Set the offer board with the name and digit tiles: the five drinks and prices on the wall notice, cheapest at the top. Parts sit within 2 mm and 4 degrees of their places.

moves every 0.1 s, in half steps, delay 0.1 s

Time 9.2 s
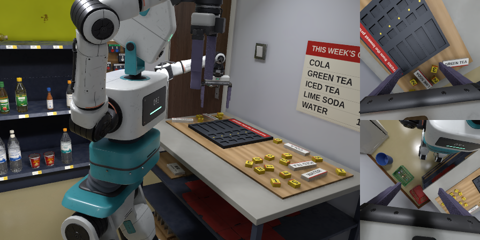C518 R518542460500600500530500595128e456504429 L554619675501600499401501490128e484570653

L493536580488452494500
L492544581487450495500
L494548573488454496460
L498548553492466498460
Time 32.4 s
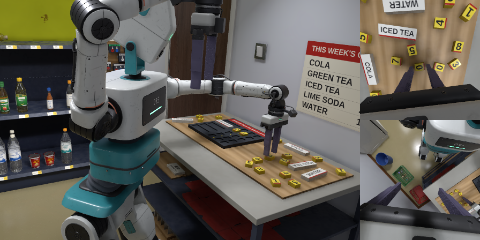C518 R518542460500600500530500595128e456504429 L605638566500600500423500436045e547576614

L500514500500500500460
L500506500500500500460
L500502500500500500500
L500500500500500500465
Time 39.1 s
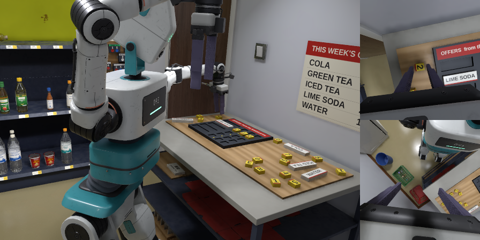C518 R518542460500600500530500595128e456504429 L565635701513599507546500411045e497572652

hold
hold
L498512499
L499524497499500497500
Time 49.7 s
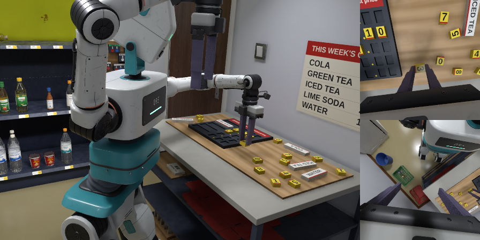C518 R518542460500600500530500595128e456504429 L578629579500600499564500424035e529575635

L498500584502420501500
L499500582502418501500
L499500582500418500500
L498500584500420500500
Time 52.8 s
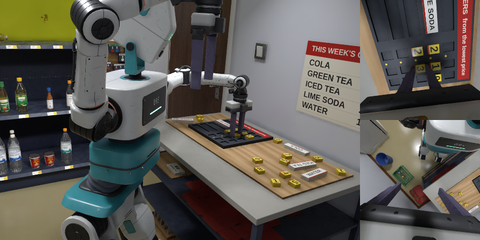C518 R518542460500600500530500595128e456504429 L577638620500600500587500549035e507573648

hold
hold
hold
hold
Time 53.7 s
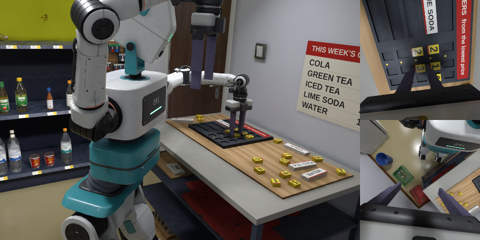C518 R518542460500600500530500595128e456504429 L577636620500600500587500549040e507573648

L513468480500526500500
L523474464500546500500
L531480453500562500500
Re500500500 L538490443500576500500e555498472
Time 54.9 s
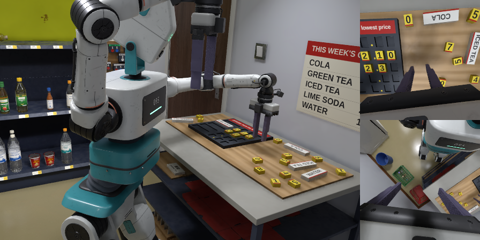C518 R518542460500600500530500595128e456504429 L600629585499600500545501411040e539575626

L543500437500586500500e544492444
L543500434501586498500
L543500434499588497500
L542500436498588499500
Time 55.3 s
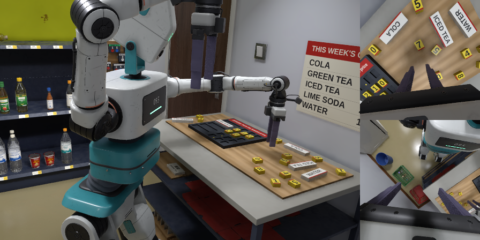C518 R518542460500600500530500595128e456504429 L609629571499600500482500402040e548573613

L543502437500584500500
L537508445501574498500
L530516455499560497500
L519526472498540499500
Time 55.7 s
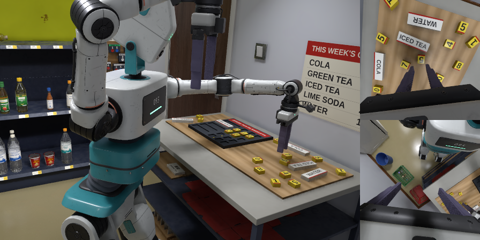C518 R518542460500600500530500595128e456504429 L616630560499600501436500423040e553573601

L511532483500524500500
L506520492501512498500
L502506496
hold
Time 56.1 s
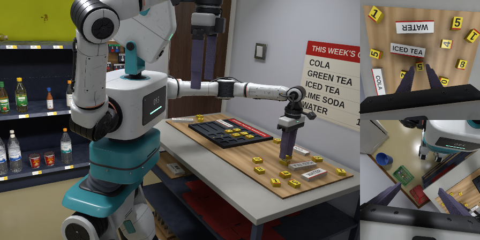C518 R518542460500600500530500595128e456504429 L618635556500600501424500434040e555574595

hold
L500514500500498500500
L500524500500496500500
L500528500
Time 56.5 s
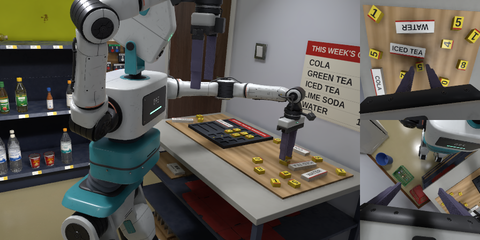C518 R518542460500600500530500595128e456504429 L618637556500600501425500434040e555575596

L500522500498498499460
L500514500
L500506500
hold
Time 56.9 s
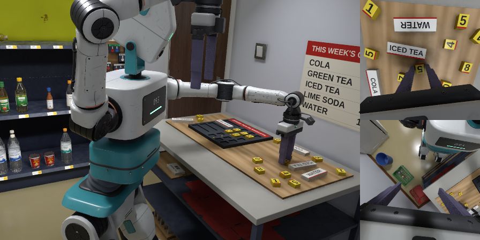C518 R518542460500600500530500595128e456504429 L618641556500600500426500433040e555577596

hold
hold
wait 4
L500480500
L499462502500502500500
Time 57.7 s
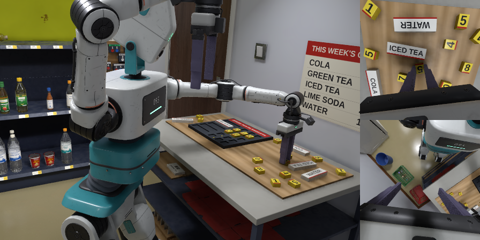C518 R518542460500600500530500595128e456504429 L618641556500600500426500433027e555577596

L491454513500512500500
L482458527502524501500
L470466545502542501500
L460476561499558502500
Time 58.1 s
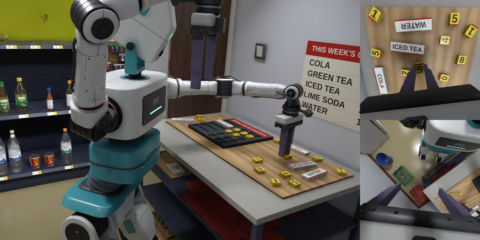C518 R518542460500600500530500595128e456504429 L617632559501600500420501440027e554574600

L451486574499568502500
L448496581499574502500
L444502584501578503500
L444502584502580501500
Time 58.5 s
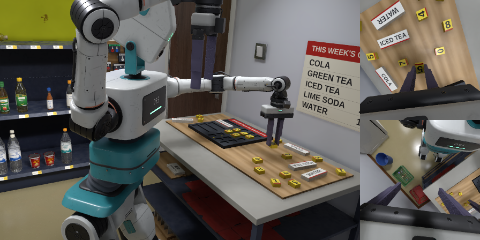C518 R518542460500600500530500595128e456504429 L607629574501600500401501485027e545573617

L444500584502580501500
L444500584501578503500
L447500583501578503500
L448500581502578501500
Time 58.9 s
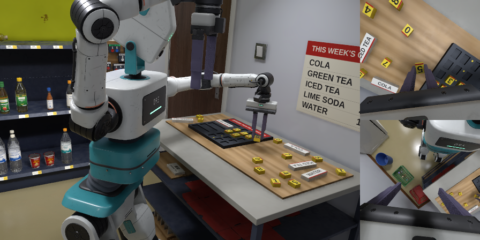C518 R518542460500600500530500595128e456504429 L594629593501600500410500543027e532574633

L453506570502568501500
L462512557501554503500
L476518539501538503500
L486522522500522500500
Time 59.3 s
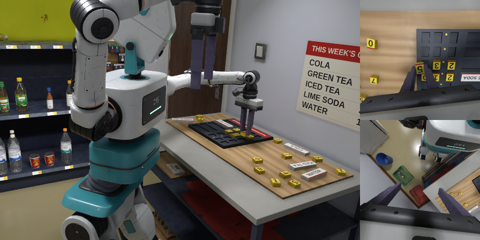C518 R518542460500600500530500595128e456504429 L584631609500600500444500583027e517574644

L493516510500510500500
hold
hold
hold
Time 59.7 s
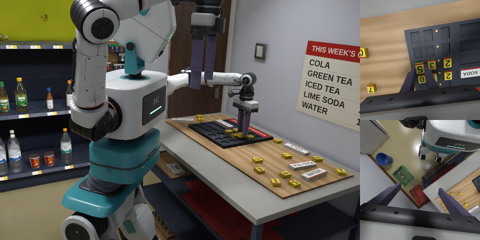C518 R518542460500600500530500595128e456504429 L582634611500600500451500587027e516574645

hold
L500508500
L502516501
L502518501
L500516500
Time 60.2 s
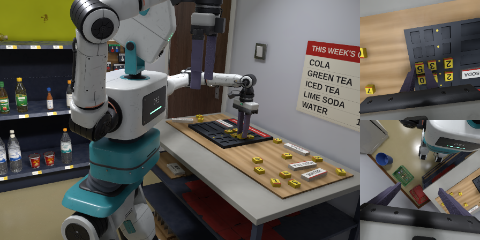C518 R518542460500600500530500595128e456504429 L583636611500600500450500587027e516574645

L500514500
L500512500
L500508500
hold
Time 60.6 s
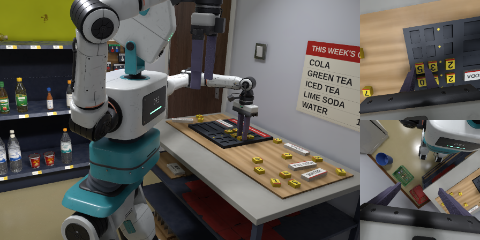C518 R518542460500600500530500595128e456504429 L582639611500600500450500587027e515574645

hold
L500500500500500500510
L500500500500500500505
hold
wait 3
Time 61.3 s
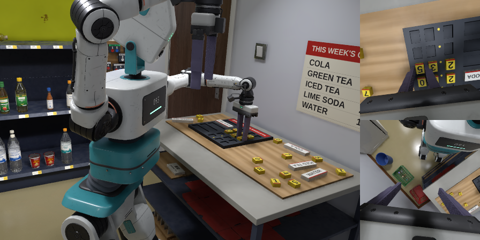C518 R518542460500600500530500595128e456504429 L582639611500600500450500587032e515574645

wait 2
L500484500
L499468502500498500513
L490462511500490500500
L477466522500476500500
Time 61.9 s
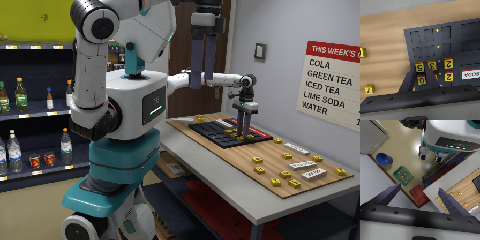C518 R518542460500600500530500595128e456504429 L582634611500600500449500586032e515574645

L461472536501458503500
L446480549500444504500
L435488561500432504500
L430496567502424505500e425498525
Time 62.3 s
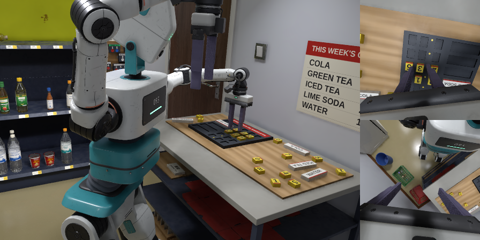C518 R518542460500600500530500595128e456504429 L571629622498600500419498558045e503572650

L427498568502422505500e425502520
L427500568502422505500e422504516
L427500568504422506500
L427500568506422505500
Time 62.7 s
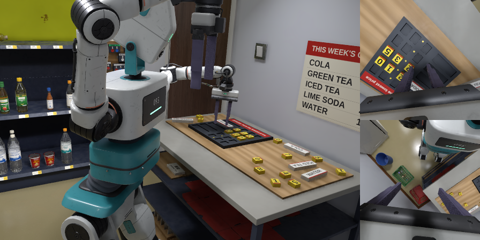C518 R518542460500600500530500595128e456504430 L557629635495600499401495510045e490572653

L429500569506422505500
L428500571506422505500
L426498570506422505500e436480494
L427498568506422505500e436462490
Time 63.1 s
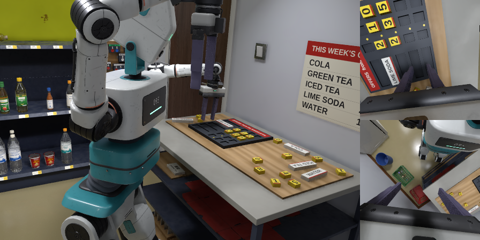C518 R518542460500600500530500595128e456504429 L539628652491600500416492446045e471570653

L427500568509422505500e444462487
L427500568509422505500
L426500570509422505500
L428502567509424505500
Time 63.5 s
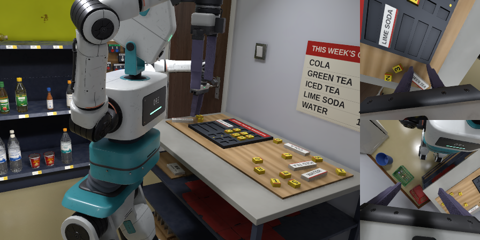C518 R518542460500600500531500595128e456504429 L523628668488599499462494408045e458563650

L437508558509434505500e471492490
L451516547509448505500e477504493
L468528533507466504500e488504496
L479532519504480502500e492506498
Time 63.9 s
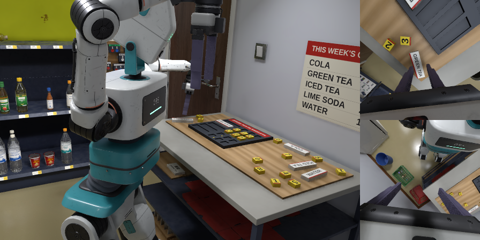C518 R518542460500600500530500595128e456504429 L513631677485599499499499400045e454563648

L492520507502490501500e498502499
L499506502
hold
hold
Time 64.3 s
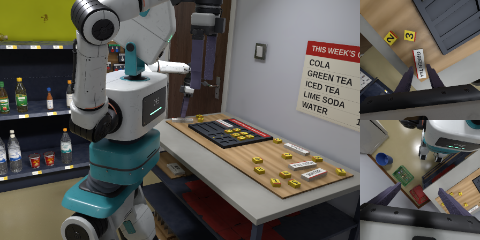C518 R518542460500600500531500595128e456505430 L511635679485599499506500400045e453563648

hold
hold
L498512499
L498524499
L498526499
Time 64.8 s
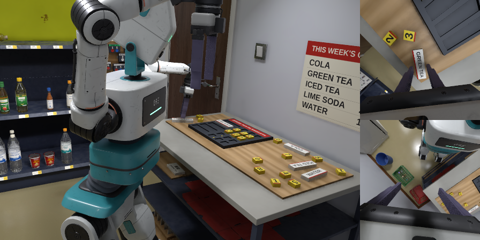C518 R518542460500600500530500595128e456504430 L511637679485599499506500400045e453564648

L500522500500502500460
L500516500500502500460
L502508501500500500460
L500502500500500500460
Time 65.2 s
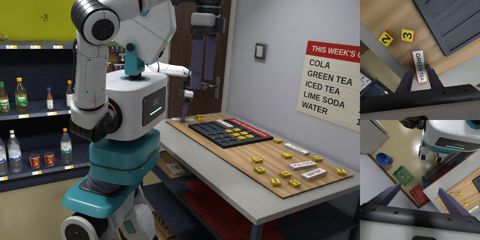C518 R518542460500600500530500595128e456504430 L511640679485599499505500400035e453564648

hold
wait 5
L500482500
L502462501501498498500
L507454495501488498500e498494499
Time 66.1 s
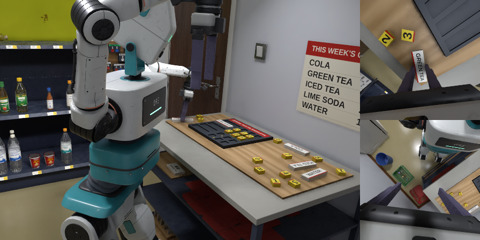C518 R518542460500600500530500595128e456504430 L511638679485599499505500400035e453563648

L514456487501476498500e502498501
L524464479502460496500
L532474472503444495500
L541484467503432495500
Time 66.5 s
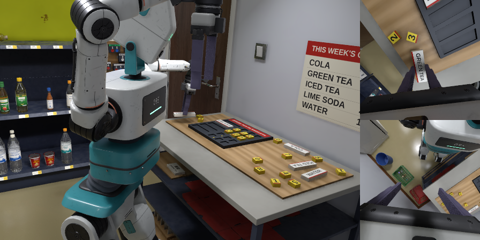C518 R518542460500600500530500595128e456504429 L515629675488599498528501404035e454562648

L545492465503426495500e515502505
L547498461503424495500e515504505
L547500461500424496500e515502505
L544500462498424495500e513502505
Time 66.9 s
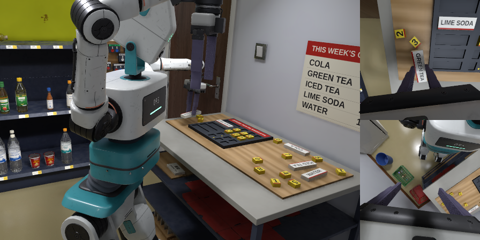C518 R518542460500600500531500595128e456504429 L523628668493600495569501428035e456562649

L546500463497422496500
L546500463496422498500
L547500461495422497500
L544502462495424497500e518502505
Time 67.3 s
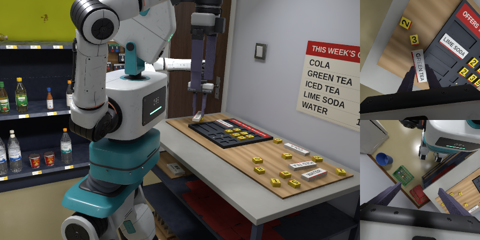C518 R518542460500600500531500595128e456504429 L533628660499600491597499478035e460561650

L543504464494426499500e518502505
L539508468493434501500e518502505
L531514473493446501500
L522520482496464500500
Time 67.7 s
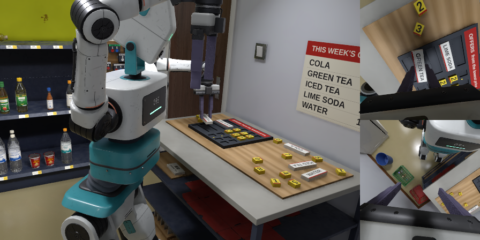C518 R518542460500600500530500595128e456504429 L542629652505599488595499531035e464561651

L512522490498478499500
L505514496498490499500
hold
hold
